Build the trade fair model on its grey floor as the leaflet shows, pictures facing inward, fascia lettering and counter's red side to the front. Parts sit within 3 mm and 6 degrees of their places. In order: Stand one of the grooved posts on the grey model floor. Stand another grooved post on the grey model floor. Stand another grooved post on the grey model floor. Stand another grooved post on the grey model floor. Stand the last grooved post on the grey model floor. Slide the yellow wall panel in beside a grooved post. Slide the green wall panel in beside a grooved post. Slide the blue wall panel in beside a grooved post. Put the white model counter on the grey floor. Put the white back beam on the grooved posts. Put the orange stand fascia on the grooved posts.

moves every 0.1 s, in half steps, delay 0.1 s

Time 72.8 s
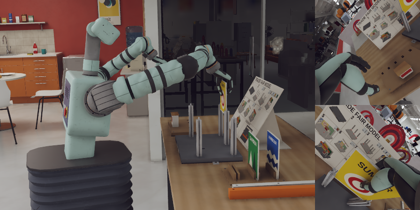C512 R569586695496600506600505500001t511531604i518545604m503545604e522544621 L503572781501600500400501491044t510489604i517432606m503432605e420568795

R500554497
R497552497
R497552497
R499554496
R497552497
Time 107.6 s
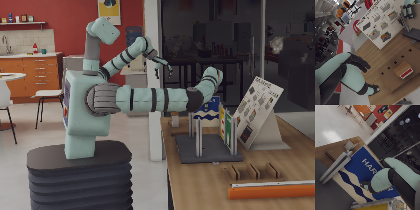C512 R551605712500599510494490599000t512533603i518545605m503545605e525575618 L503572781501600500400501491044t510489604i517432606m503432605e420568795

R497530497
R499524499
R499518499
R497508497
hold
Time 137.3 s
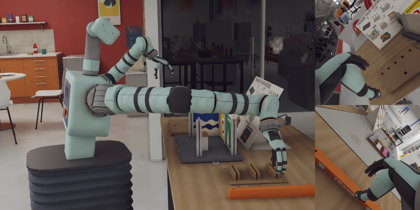C512 R588619550500600500502500400049t511509604i518570605m503570605e514564565 L503572781500600500400500491062t509497604i518423605m503423605e427577794

R499518499
hold
hold
hold
hold
R497496503
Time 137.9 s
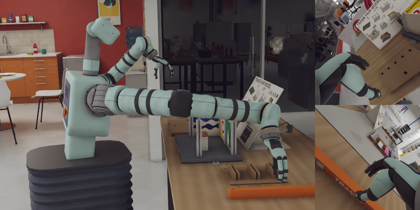C512 R589622550500600500502500400049t511509604i518570605m503570605e514565565 L503572781500600500400500491062t509497604i518423605m503423605e427577794

hold
hold
hold
R496514504
R494530506
R494536503
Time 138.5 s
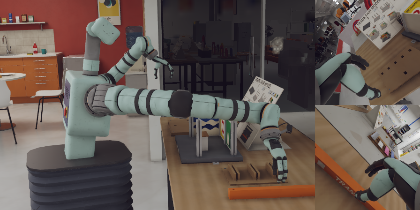C512 R588624551500600500502500400049t511509604i518570605m503570605e514567565 L503572781500600500400500491062t509497604i518423605m503423605e427577794

R496538501
R497532500
R497526500
R497512500
hold
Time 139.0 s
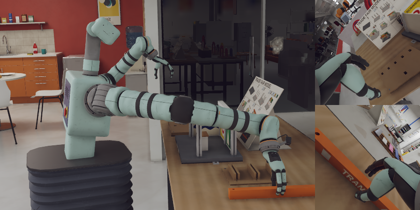C512 R588634551500600500502500400049t511509604i518570605m503570605e515571567 L503572781500600500400500491062t509497604i518423605m503423605e427577794

hold
Rt501509500i500493500m500494500
Rt502517501i500488501m500488501
Ri500488501m500488501
Ri500489500m500488500
hold
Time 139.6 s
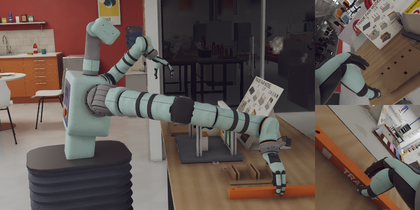C512 R588634551500600500502500400021t513524605i518557606m503557606e515571567 L503572781500600500400500491062t509497604i518423605m503423605e427577794

Rt500503499
Rt501504499i500495499m500495499
Rt501506498i500494498m500494498
Rt501508497i500493497m500493497
Rt501510496i499493497m500493496
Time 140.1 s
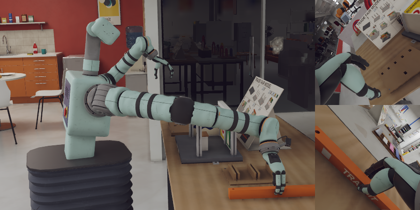C512 R588634551500600500502500400018t513523605i518553605m503553605e515571567 L503572781500600500400500491062t509497604i518423605m503423605e427577794

Rt501513496
Rt501515496m501495498
R496492501
R496472501
R497448503
